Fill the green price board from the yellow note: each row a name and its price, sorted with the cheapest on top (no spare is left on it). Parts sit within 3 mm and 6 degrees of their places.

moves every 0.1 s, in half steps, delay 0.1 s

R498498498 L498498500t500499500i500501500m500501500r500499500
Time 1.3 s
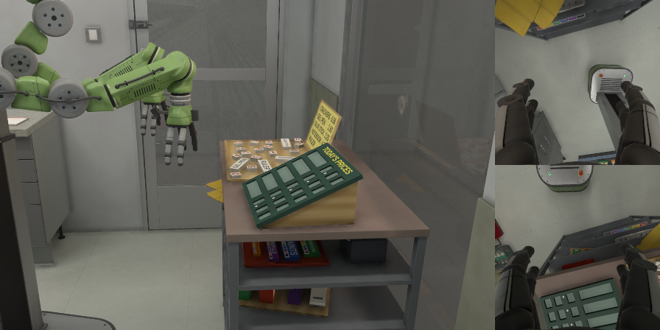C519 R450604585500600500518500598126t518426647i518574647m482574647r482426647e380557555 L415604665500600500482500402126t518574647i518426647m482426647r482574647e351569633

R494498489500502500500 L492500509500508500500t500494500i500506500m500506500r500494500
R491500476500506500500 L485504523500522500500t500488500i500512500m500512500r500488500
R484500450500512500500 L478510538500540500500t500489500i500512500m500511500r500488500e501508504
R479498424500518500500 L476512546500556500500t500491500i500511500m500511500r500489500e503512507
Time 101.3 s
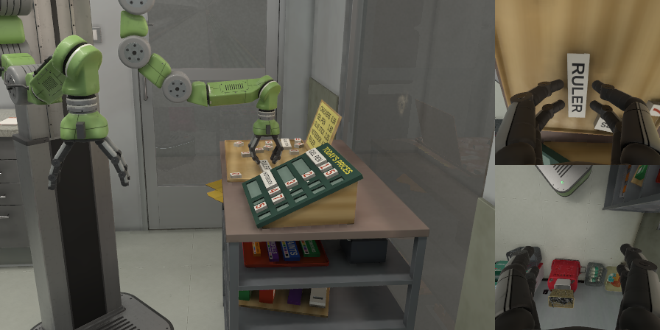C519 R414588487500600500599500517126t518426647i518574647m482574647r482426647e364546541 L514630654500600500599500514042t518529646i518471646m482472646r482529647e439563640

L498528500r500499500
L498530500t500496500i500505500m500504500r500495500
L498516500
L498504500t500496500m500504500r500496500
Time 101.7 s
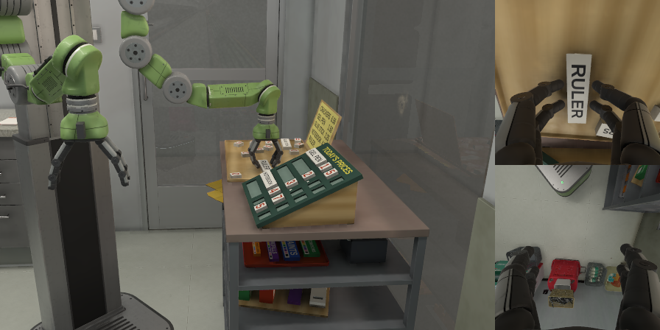C519 R414588487500600500599500517126t518426647i518574647m482574647r482426647e364546541 L514634654500600500599500514040t518528646i518472646m482472646r482528647e439564640

Lt500497500i500505499m500505499r500495499
L496492500t500487496i500520493m500520493r500479493
L498482500t500477491i500534485m500534485r500465484
L500466500t500475489i500535483m500535483r500463482
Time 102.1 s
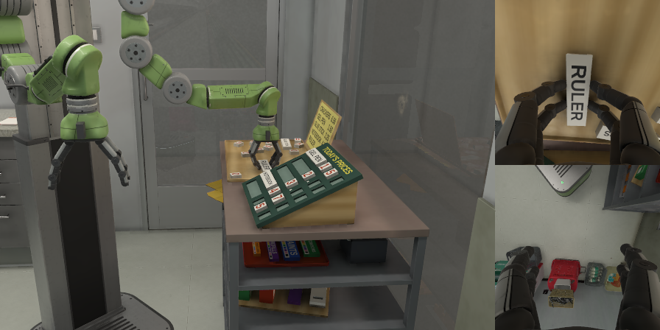C519 R414588487500600500599500517126t518426647i518574647m482574647r482426647e364546541 L514635654500600500599500514030t518524646i518477646m482477646r482523646e439564640

L498454500t500478491i500530486m500530486r500468485
L496460500t500482493i500526489m500526489r500472488
L498478500t500484494i500523491m500523491r500475490
L498492500t500485495i500522492m500522492r500477491
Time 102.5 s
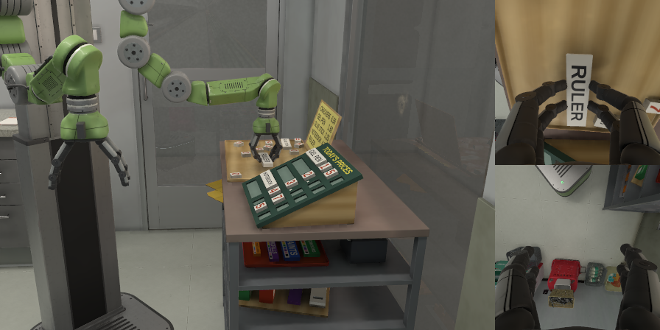C519 R414588487500600500599500517126t518426647i518574647m482574647r482426647e364546541 L514627654500600500599500514029t518523646i518478646m482478645r482522646e438563640

Lt500486495i500521492m500521492r500478491
Lt500487496i500520493m500520493r500479492
L502486490500500498500i500519493m500519493
L505466476502500494500r500480492
L513450456502500490500t500487496i500518494m500518494r500480493
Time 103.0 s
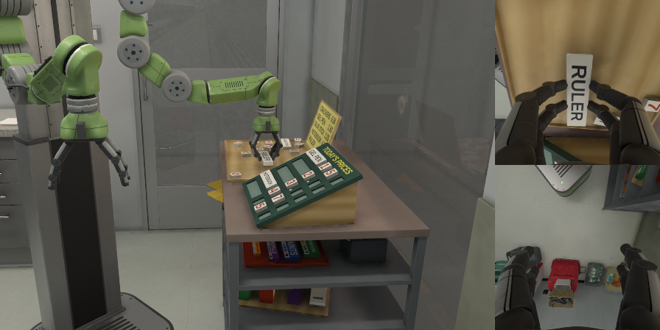C519 R414588487500600500599500517126t518426647i518574647m482574647r482426647e364546541 L515626653500600500599500514029t518523646i518478646m482478646r482523646e438562640

L516442435502500486500t500488496
L522442421501500482500
L523448411503500480500i500517494m500517494r500481493
L527458407503500478500
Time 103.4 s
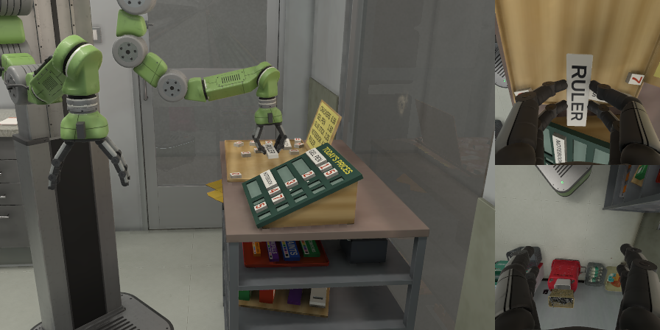C519 R414588487500600500599500517126t518426647i518574647m482574647r482426647e364546541 L519615641510600502598490514029t518524646i518478646m482478646r482523646e436562636

L529466405501500480500
L529474403501500480500
L529478401501500478500
L527484401501500478500
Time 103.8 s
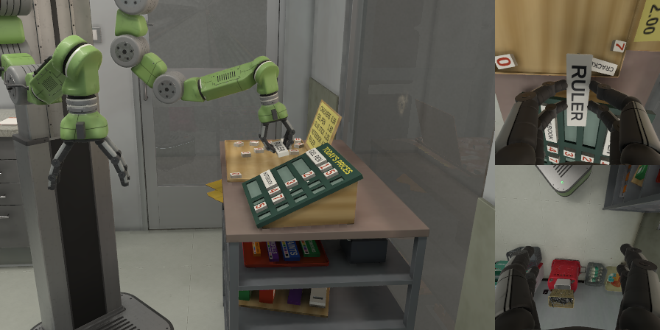C519 R414588487500600500599500517126t518426647i518574647m482574647r482426647e364546541 L525608622524597504596476514029t518524646i518478646m482477646r482523646e435562631

L529488403501500480500
L529496411501500482500
L530506425500500484500
L526518451500500488500
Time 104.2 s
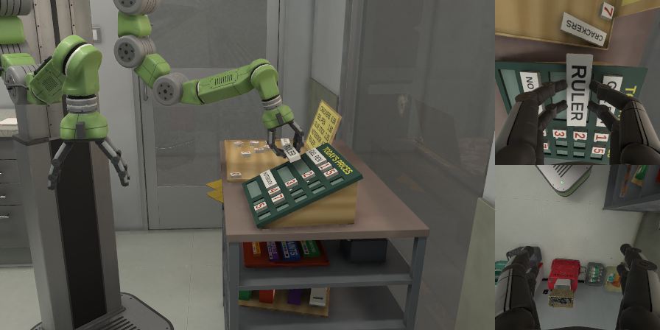C519 R414588487500600500599500517126t518426647i518574647m482574647r482426647e364546541 L532606602537593506592462514029t518524646i518478646m482477646r482523646e438563625

L521526479
L512524496
hold
hold
